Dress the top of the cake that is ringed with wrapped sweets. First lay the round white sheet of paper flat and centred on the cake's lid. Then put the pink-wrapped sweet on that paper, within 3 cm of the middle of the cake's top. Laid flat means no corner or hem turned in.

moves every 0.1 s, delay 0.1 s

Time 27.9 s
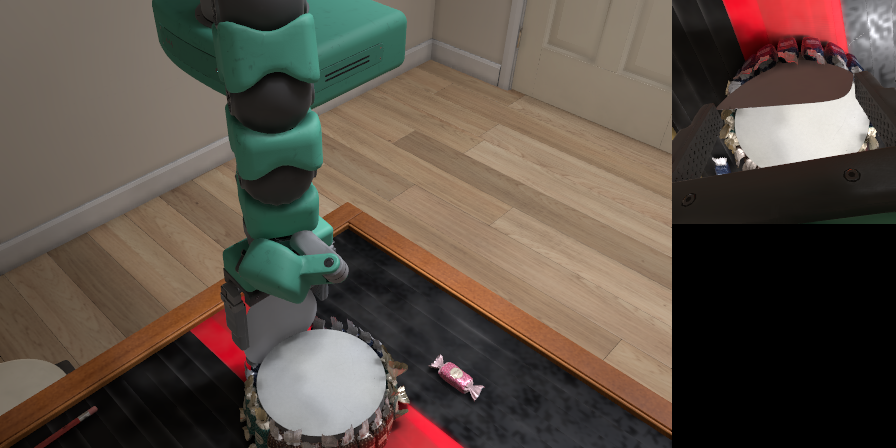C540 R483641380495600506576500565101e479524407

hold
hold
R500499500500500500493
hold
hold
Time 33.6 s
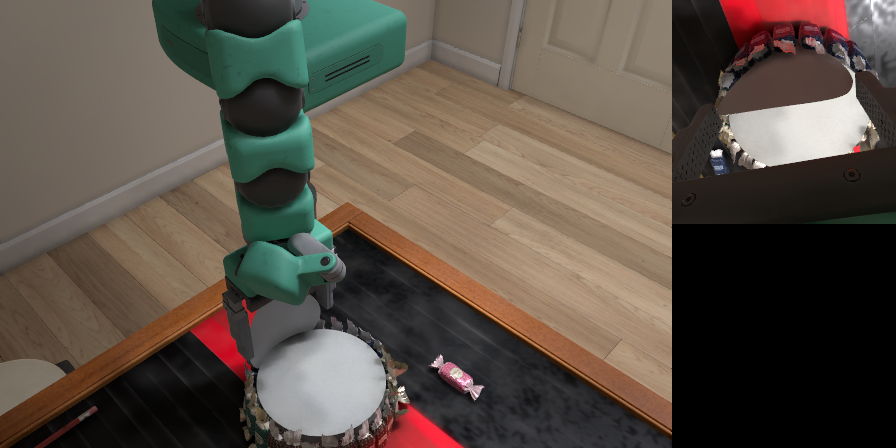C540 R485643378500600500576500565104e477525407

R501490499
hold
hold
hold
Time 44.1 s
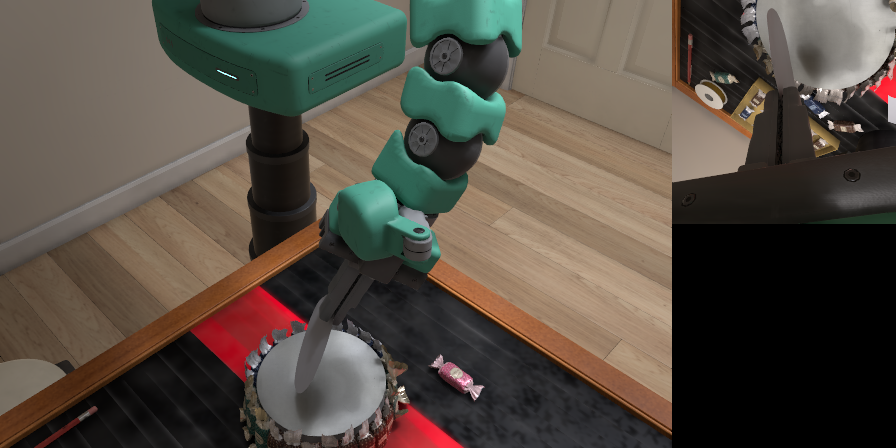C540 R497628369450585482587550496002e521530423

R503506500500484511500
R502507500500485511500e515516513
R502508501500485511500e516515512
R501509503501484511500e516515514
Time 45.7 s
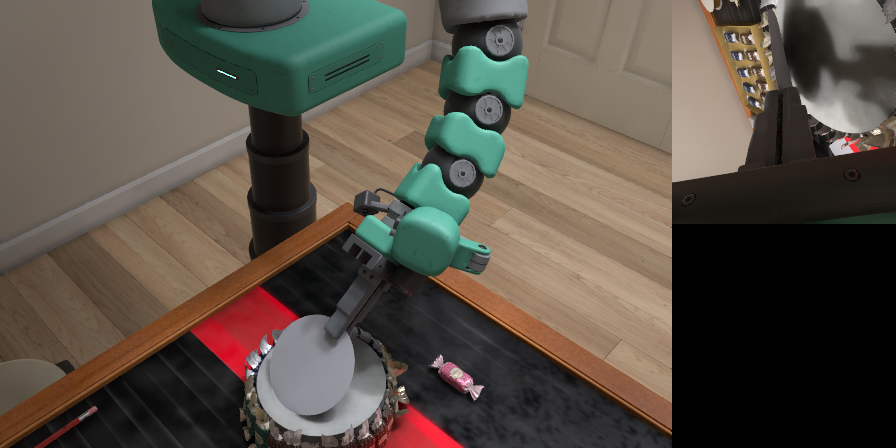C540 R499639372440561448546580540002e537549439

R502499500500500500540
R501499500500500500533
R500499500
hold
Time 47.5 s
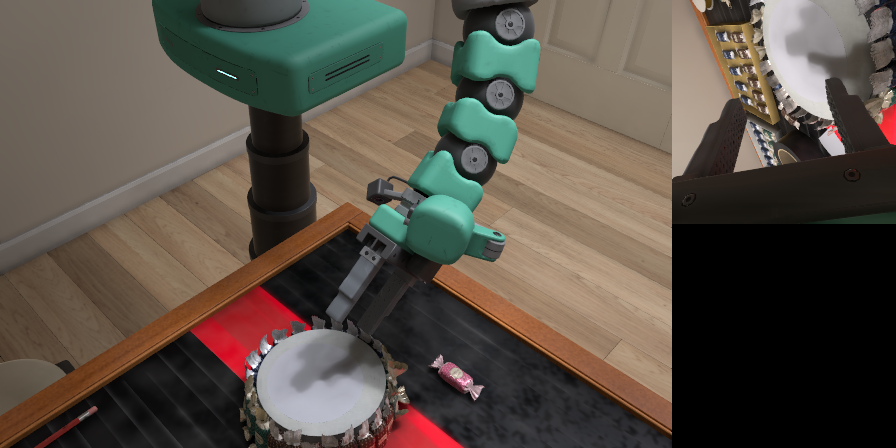C540 R504637375443566451550575543047e540545441

R523497505511500486500
R526498505512501486500
R528500505512501486500
R530502504512500486500
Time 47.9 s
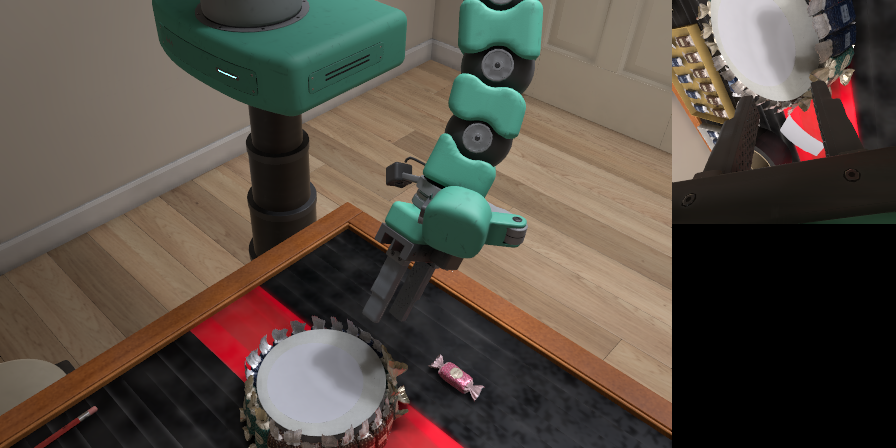C540 R514637377459584464564554554042e535532433

R532503504512500486500
R531508503512501486500
R528512504511501486500
R521518504511500486500
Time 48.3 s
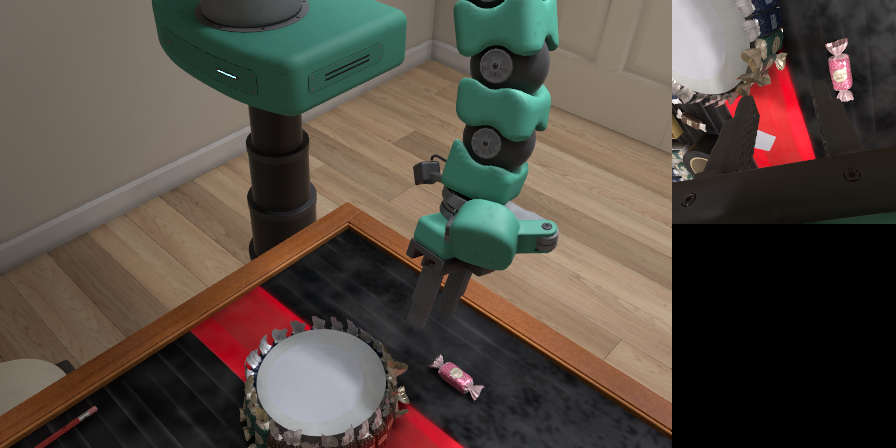C540 R528640378477595481573530561042e528527423

R514520503511500486500
R508521502511500487500
R504518503509500489500
R501514502505500494500
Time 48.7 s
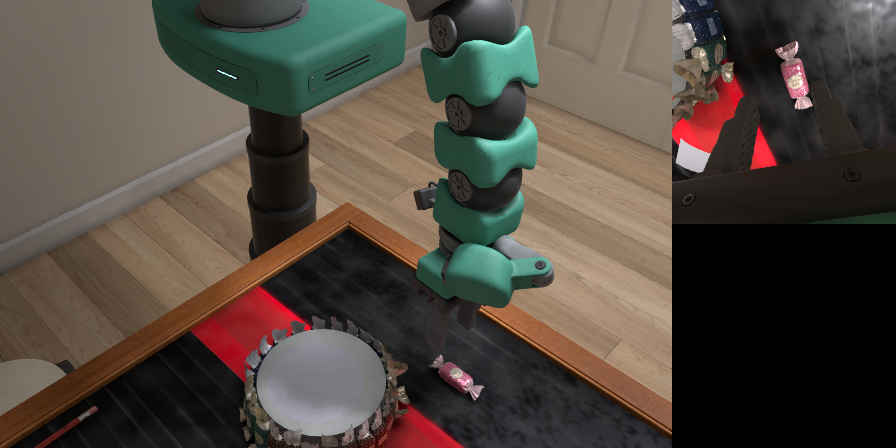C540 R533649380496600497576504565042e519533413

R500510501501500498500
R500506500
hold
R500499500
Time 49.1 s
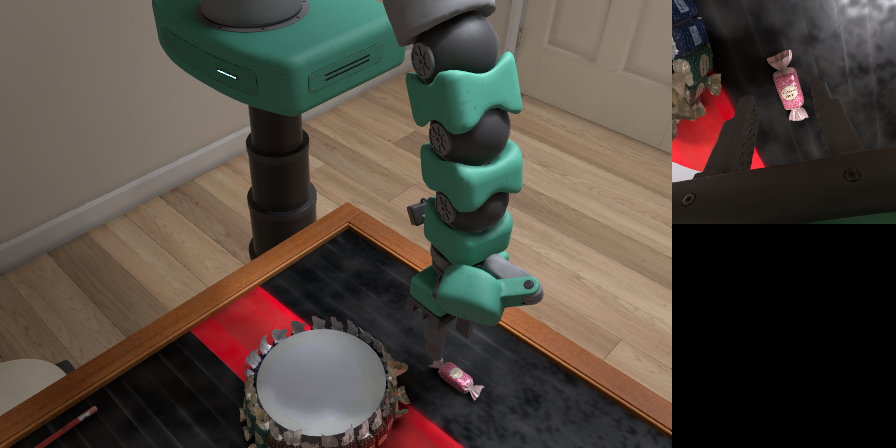C540 R533653380500600500576500564042e516538410

hold
R501500499
R504508496500499500500
R507516493500497500500
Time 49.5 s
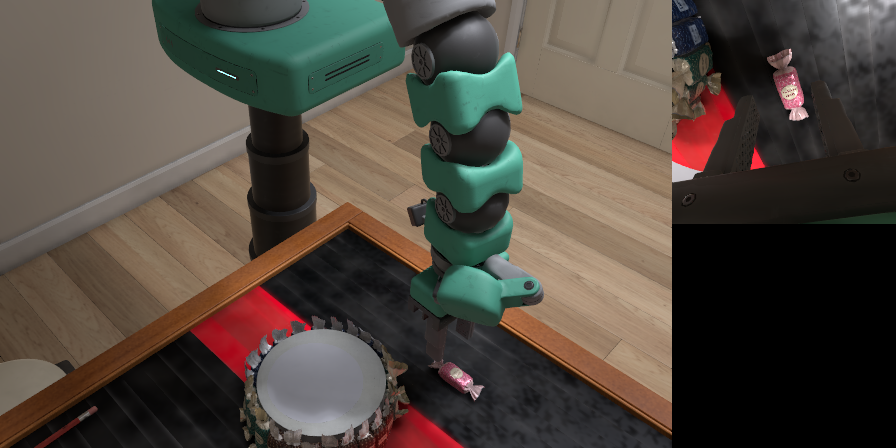C540 R534653379500600500576500565042e516538410

R507522493500496500500
R506524495500497500500
R503521497
R501514499
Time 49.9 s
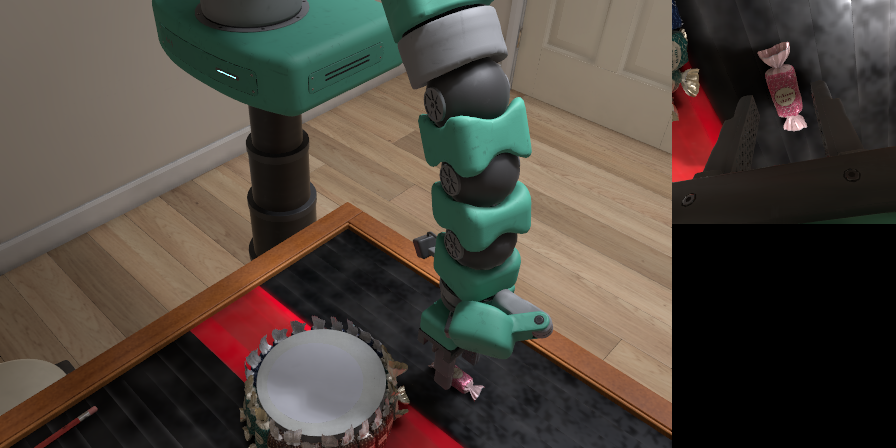C540 R537664377500600501573500568042e520548408

R500506500
hold
hold
R500499501499500500479
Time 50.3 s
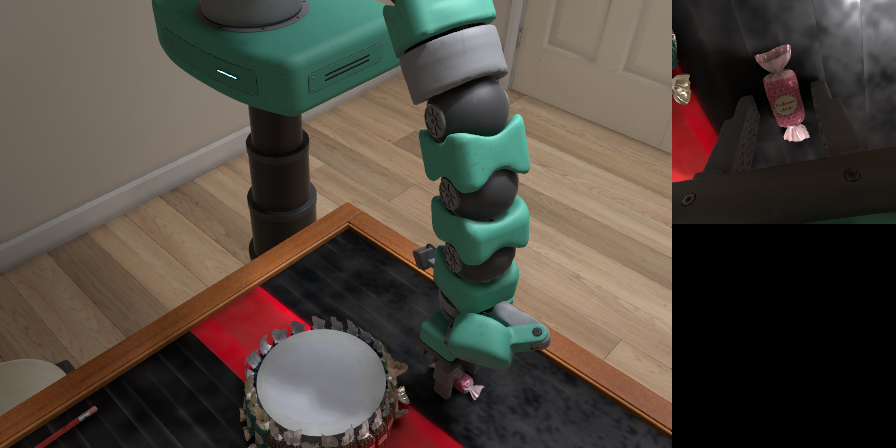C540 R537666376500600500573500568042e521552407

hold
R500499500500500500500
hold
hold
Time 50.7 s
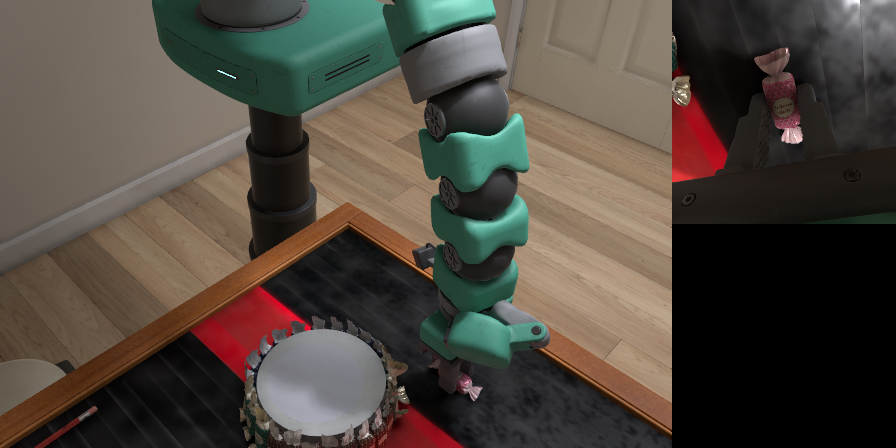C540 R537667377500600500573500568022e521551407

hold
R501488500
R501476500
R501465500
R499459499
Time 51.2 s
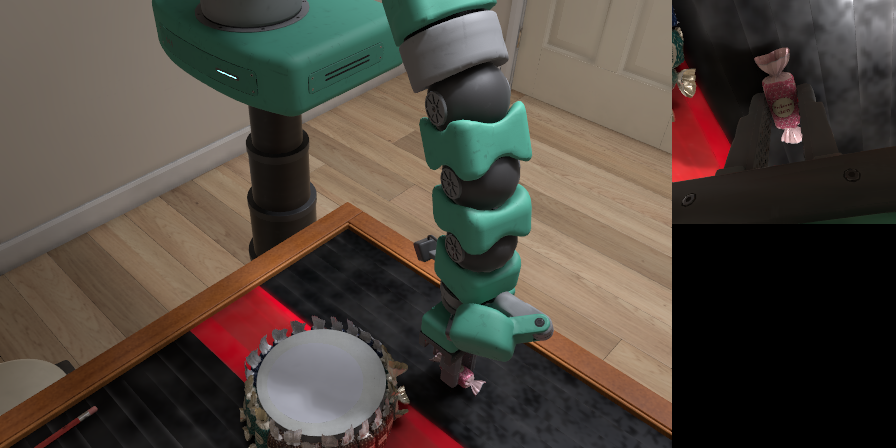C540 R537662377500600500573500568022e520547408

R489455498
R478458496
R462473494
R451490491
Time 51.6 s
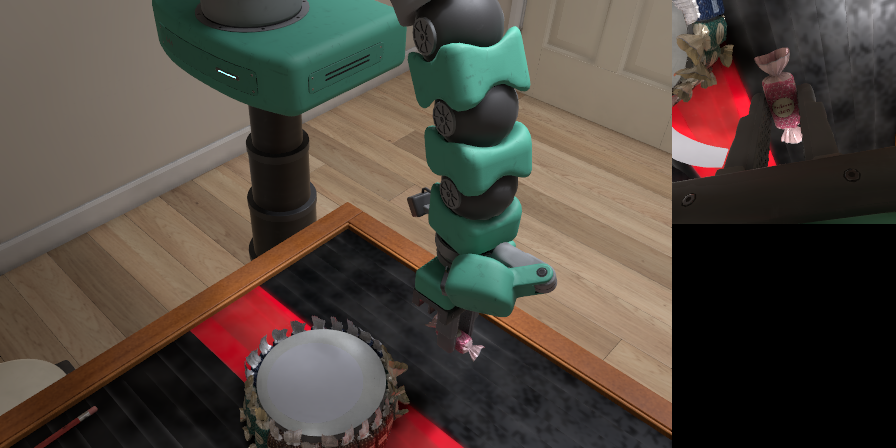C540 R532644375500600499573501568022e514532410

R445497489501500500500
R446500489
R449504490
R454509492
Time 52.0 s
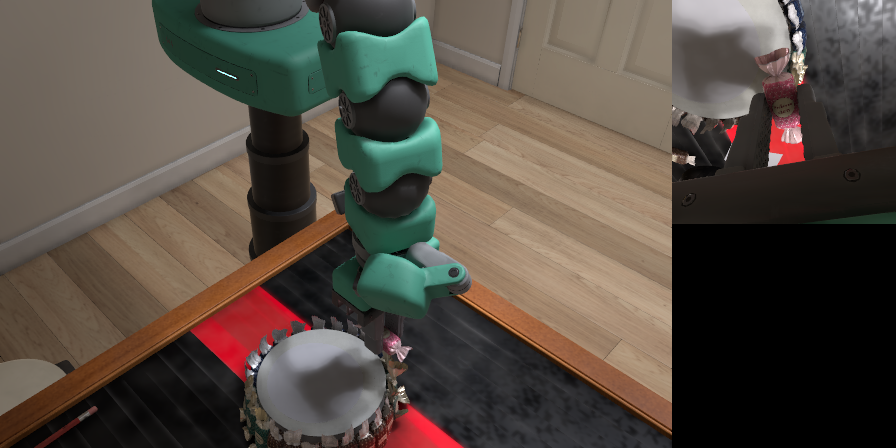C540 R510641371500600500573500568022e495529406

R469517495
R483522498
R493520499
R498513500
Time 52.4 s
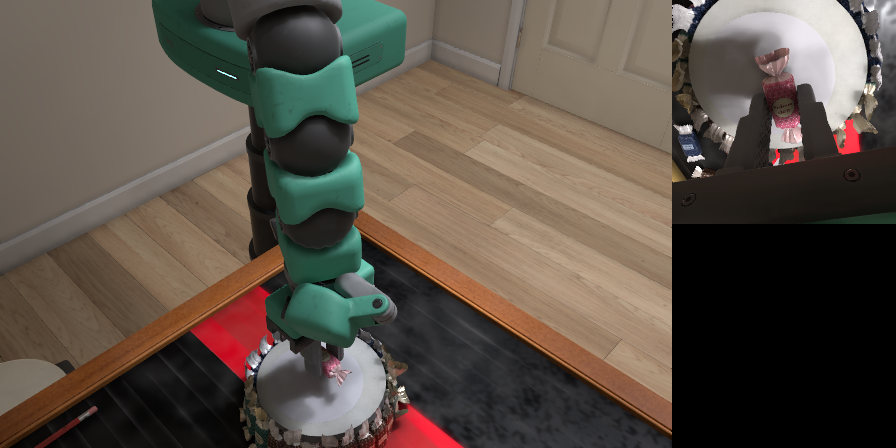C540 R495649368500600501573499568022e485534402

R501506500
hold
R500499500e496503503
Re496503503
